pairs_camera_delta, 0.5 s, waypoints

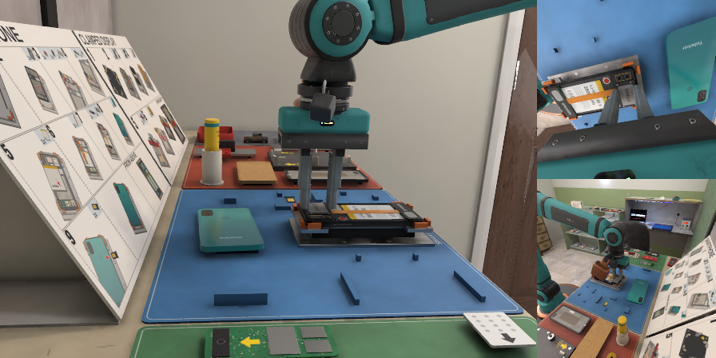R 67 27 633, -3 96 27, -100 0 -10, 25. Camera 240, 3 -96 -26

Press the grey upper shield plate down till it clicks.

position x=+0 y=+3 z=+1 rotation rx=-0.1 ry=-0.2 rz=+0.0 grip=-15
